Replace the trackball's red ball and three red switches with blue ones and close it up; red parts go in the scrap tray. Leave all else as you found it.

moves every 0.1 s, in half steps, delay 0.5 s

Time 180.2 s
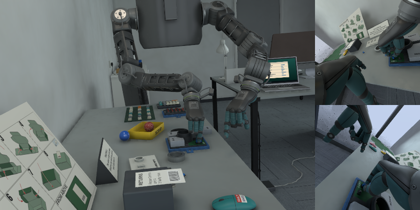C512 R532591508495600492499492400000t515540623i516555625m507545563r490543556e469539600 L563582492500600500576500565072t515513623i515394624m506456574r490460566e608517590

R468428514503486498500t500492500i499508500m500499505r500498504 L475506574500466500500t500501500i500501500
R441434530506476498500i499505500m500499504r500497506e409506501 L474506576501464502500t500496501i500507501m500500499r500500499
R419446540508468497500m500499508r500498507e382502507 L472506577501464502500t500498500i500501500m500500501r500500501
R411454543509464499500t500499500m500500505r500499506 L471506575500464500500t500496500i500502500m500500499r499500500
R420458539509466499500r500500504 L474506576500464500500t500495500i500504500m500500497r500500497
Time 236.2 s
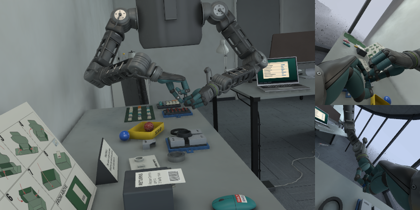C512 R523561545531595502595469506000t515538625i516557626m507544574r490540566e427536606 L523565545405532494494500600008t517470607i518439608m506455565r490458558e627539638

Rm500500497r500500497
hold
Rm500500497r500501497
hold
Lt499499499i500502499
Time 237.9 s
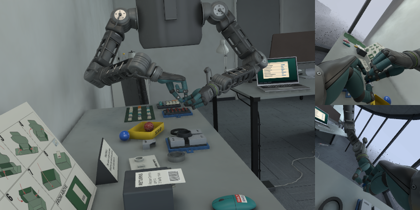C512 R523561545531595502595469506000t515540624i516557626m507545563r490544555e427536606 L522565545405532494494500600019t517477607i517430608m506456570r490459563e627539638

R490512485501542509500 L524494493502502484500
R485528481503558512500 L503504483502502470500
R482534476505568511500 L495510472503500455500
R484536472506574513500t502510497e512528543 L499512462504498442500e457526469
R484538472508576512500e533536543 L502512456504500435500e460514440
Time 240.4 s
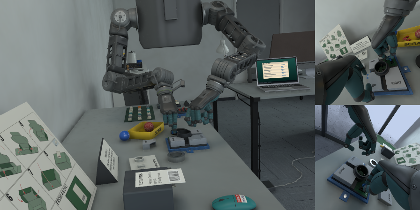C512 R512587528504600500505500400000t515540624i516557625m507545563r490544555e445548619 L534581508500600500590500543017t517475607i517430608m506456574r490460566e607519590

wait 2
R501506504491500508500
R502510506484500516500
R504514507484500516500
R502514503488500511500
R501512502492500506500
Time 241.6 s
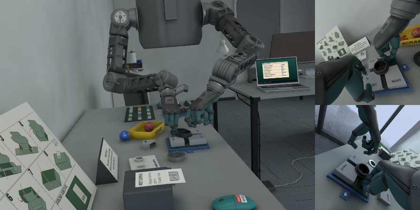C512 R512589529494599490506490401000t515540624i516557625m507545563r490544555e446549620 L534582508500600500592500540017t517475607i517430608m506456574r490460566e605519589

Rt503514495i502486494m500500501r500499501
Rt504526488i505474487m500499502r500499502
R501504502t506539478i508464477
R501506502t506539477i508463477m499500500
R501510502i508463476r500500499
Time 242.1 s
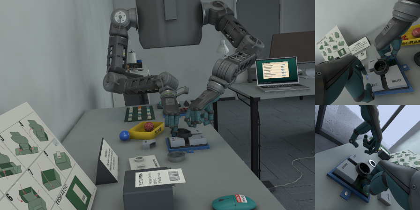C512 R512590529494599488506489401000t515540625i516556625m507545563r490544555e446549621 L534581508500600500592500540017t517475607i517430608m506456574r490460566e605519589

R499514503
R499518503m500500499
R499522503
R501524504
hold
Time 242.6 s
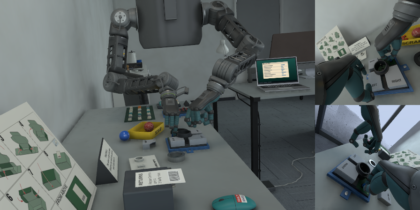C512 R512591529494599488506489401000t515541624i516556625m507544564r490543557e446549621 L534581508500600500592500540017t517475607i517430608m506456574r490460566e605519589

hold
R499518503
R499512503
R500506500
R500502500
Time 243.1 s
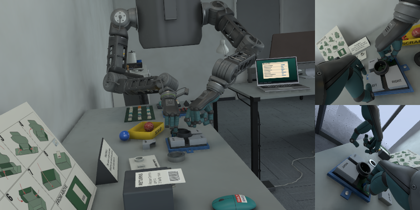C512 R512591529494599487506488401000t514542624i516556625m506545563r490543556e446549622 L534581508500600500592500540017t517475607i517430608m506456574r490460566e605519589

R500502500
hold
Rt506538477i508463477
hold
Rt504530484i506471484
Rt501511496i502489496
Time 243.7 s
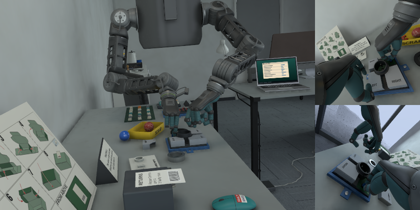C512 R512591529494599488506489401000t515542624i516556625m506545563r490543556e446549621 L534582508500600500592500540017t517475607i517430608m506456574r490460566e605519589

Rt500499500i500501500
Rt500497500i500503500
Rt500495500i499505500
Rt500490500i499507500m500498503r500498504
Ri499507500m500499507r500499505
Rt500494500i499502500m500500506r500499505
R500496500i500499500m500500504r500499506
R500484500m500500502r500499505
R499470498m500500502
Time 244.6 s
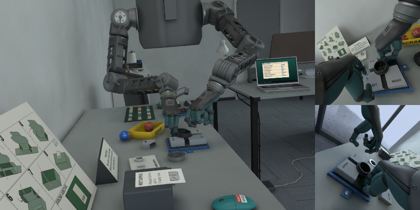C512 R512591529493599489506489401000t515537624i516560625m506545563r490543556e446549621 L534581508500600500592500540017t517475607i517430608m506456574r490460566e605519589

R488454493502500499500m500500502
R473446489503502498500m500500502r500500501
R442458479508502497500m500500502e463488484
R418480468511502495500m500500502e448484484
R404494461511500495500m500500502
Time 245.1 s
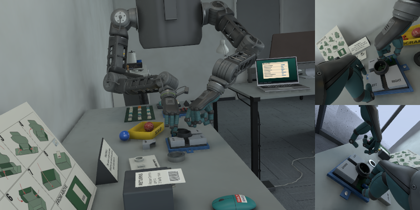C512 R512589529494599488506489401009t515530624i515564625m506543570r490540565e446549621 L534581508500600500592500540017t517475607i517430608m506456574r490460566e605519589

R407502461510500493500
R424520469508502494500
R447536478507502496500
R474542491
R491536497
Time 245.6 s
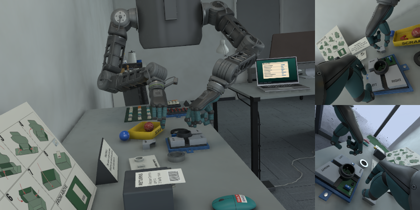C512 R498580524496600494504494400009t515530624i515563625m506543573r490540566e439547618 L534582508500600500592500540017t517475607i517430608m506456574r490460566e605519589

R500522500
R501508502500500500500
R500502500
R500502500
hold
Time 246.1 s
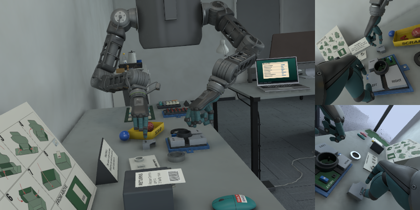C512 R484587518500600500504500400009t515530624i515563625m506543574r490540566e431544618 L534581508500600500592500540017t517475607i517430608m506456574r490460566e605519589

hold
hold
Rt500488500i499513500
Rt500477500i499523500
Ri500521500
hold
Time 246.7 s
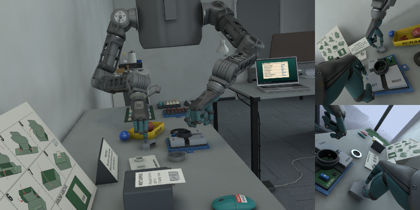C512 R484589518500600500504500400009t515530624i515563625m506543574r490540566e432544618 L534581508500600500592500540017t517475607i517430608m506456574r490460566e605519589

hold
Ri500501500
hold
hold
R500508500
R500520500
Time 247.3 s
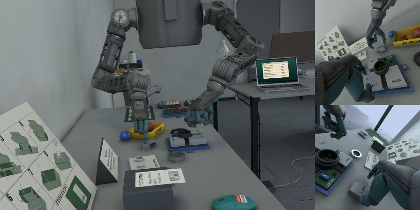C512 R484589519500600500504500400041t515508624i515585626m506543574r490540566e432544618 L534581508500600500592500540017t517475607i517430608m506456574r490460566e605519589

R498528501
R498528501
R498520501
R500510500
hold
hold
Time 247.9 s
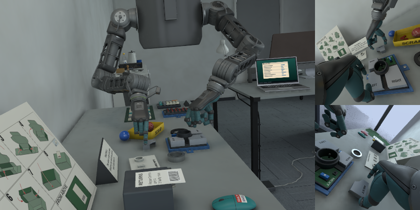C512 R484591518500600500504500400043t515507624i515586625m506543574r490540566e432544619 L534581508500600500592500540017t517475607i517430608m506456574r490460566e605519589

hold
Rt500506500i500495500
hold
hold
Rt500504500i500495500
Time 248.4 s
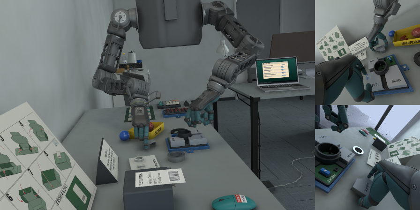C512 R484595519500600500504500400043t515507624i515586625m506543574r490540566e433545619 L534581508500600500592500540017t517475607i517430608m506456574r490460566e605519589

Rt500504500i500495500
Ri500495500
Rt501504500i500495500
Rt501502500i500497500
Rt501508500i501492499m500500498r500500498
Rt500514498i501486497m500500497r500500497
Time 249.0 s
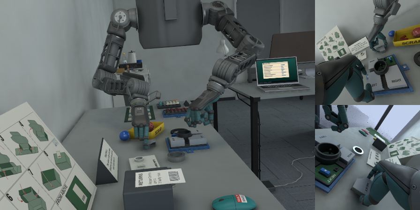C512 R484595519500600500504500400033t515513624i515580626m506543574r490540566e433545619 L534581508500600500592500540017t517475607i517430608m506456574r490460566e605519589

Rt500516498i501485497m500500497
Rt500517497i501484497m500500497r500500497
R500490500t501517497i502484497m500500497r500500497
R500474500m500500497
R506452501m500500497r500500497
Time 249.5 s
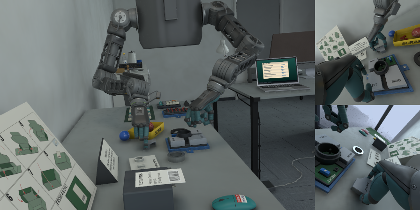C512 R484595519500600500504500400030t515515624i515576626m506543573r490540565e433545619 L534581508500600500592500540017t517475607i517430608m506456574r490460566e605519589

R515430504
R541432511500498500500m500500497r500501497
R576456519e534502482
R597484526e549508484
R601496529500498500500m500501498r500501498
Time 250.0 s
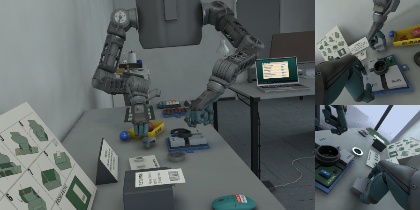C512 R484592519500600500504500400029t515516624i515576625m506543568r490540561e432545619 L534581508500600500592500540017t517475607i517430608m506456574r490460566e605519589

R578506522
R545518513
R518522505
R506514501
R503506501
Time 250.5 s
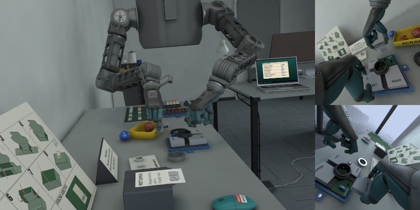C512 R500580523500600500505500400029t515516624i515576625m506543565r490541557e438545616 L534582508500600500592500540017t517475607i517430608m506456574r490460566e605519589

hold
hold
hold
hold
hold
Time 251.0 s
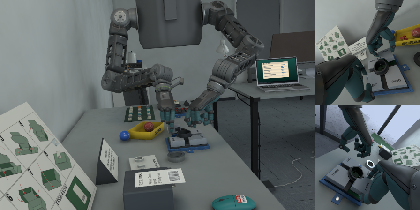C512 R509584525500600500505500400029t515516624i515576625m506544563r490542556e445547615 L534581508500600500592500540017t517475607i517430608m506456574r490460566e605519589

R496510501
R492518503502498499500
R492522503
R497520499
R500520500
R501516502
R502510499
R503506498
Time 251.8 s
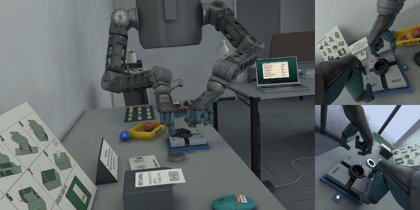C512 R508586526500600501506501400029t515516624i515576625m506544563r490542556e444547616 L534582508500600500592500540017t517475607i517430608m506456574r490460566e605519589

hold
R500504500
hold
R500502500
hold
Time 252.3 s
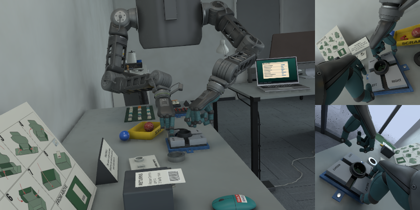C512 R508590525501600501506501400029t515516624i515576625m506544563r490542556e444547617 L534581508500600500592500540017t517475607i517430608m506456574r490460566e605519589

hold
hold
Rt500508499i501492499
Rt500499500i500499500
Rt500498500i500502500
Rt500497500i500504500
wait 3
Ri500503500
R499494498
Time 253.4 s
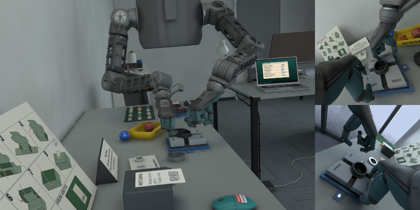C512 R508590525501600501506501400032t515514624i515577625m506544563r490542556e445547617 L534581508500600500592500540017t517475607i517430608m506456574r490460566e605519589

R501482497i500504500
R501470497
R502466499i500501500
R500474507m500499503r500499502
R500486517m500500506r500499505
R499498527m500500506r500498506
R500506529m500500506r500499506
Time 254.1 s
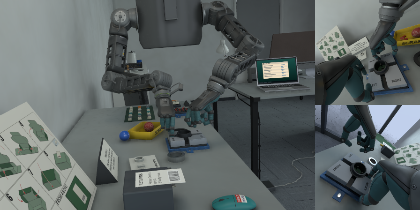C512 R508589525500600501506501400035t515512624i515580625m506544563r490542556e445547617 L534582508500600500592500540017t517475607i517430608m506456574r490460566e605519589

R501512523m500500505r500500505
R501514512m500500504r500500504
R499518503
R498520501
R499522503
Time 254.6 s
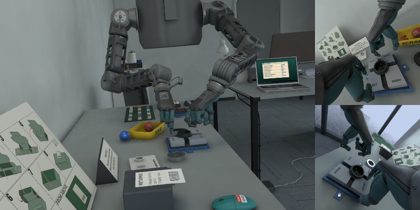C512 R508584528501600500506500400036t514512624i515581625m506544568r490541560e444547618 L534581508500600500592500540017t517475607i517430608m506456574r490460566e605519589

R499528506
R498530508i500503501
hold
R498520508i500505501
R497508507507500503500i500506501
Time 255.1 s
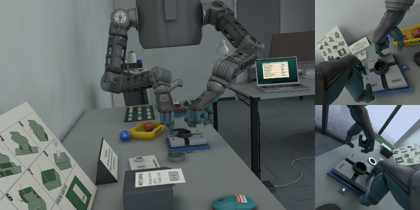C512 R508586531501600500506500400035t515512624i515579625m506544574r490540566e443548621 L534581508500600500592500540017t517475607i517430608m506456574r490460566e605519589

R499494506i500507501
R498480501i500506501e498494487
R499476498e497494485
Ri500498500
R501498502
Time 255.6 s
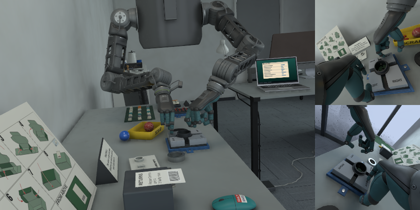C512 R509587530501600497506497400034t514512624i515578625m506544574r490540566e443548622 L534581508500600500592500540017t517475607i517430608m506456574r490460566e605519589

Ri500497499
hold
Rt500501500i500499500 Lt500501501i500499502m500500501
Lt501506508i500492510m499499511
Lt501518516i501478517m499487533
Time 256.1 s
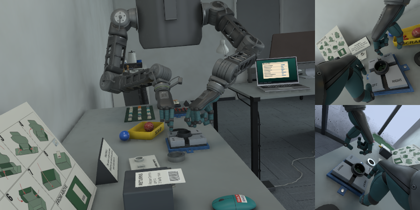C512 R508583531500600500506500400037t515512624i515584626m506544574r490540566e442548620 L534581508500600500592500540017t517475607i517430608m506456574r490460566e605519589

Lt500530516i504470514m499459547
Lt500529509i506475506m501446539
Lt498519501i503487500m501452519
Lt498508498i504495499m501472503
Lm501487499
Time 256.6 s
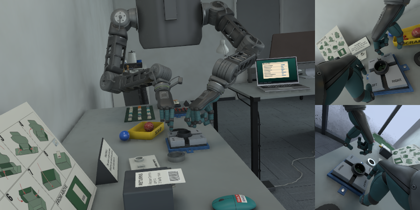C512 R508583531500600500506500400035t515513624i515581625m506544574r490540566e442548619 L534581508500600500592500540020t517477609i517428611m506457577r490460566e605519589

hold
L499496506
L496490515
R493496500 L487490535
R481490501 L479496562
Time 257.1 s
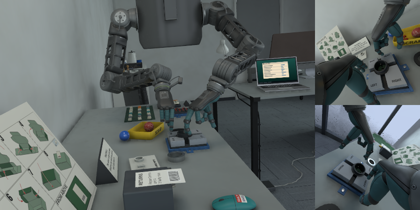C512 R508583531500600500506500400035t515513624i515581626m506544574r490540566e442548619 L534581508500600500592500540096t516510624i522395624m506399626r490460566e605519589

R462480501 L470500585500498500500
R445470504 L466502597
R429462502 L463502602
R418456500 L463500602e530514533
R416456501 L463500602500498500500
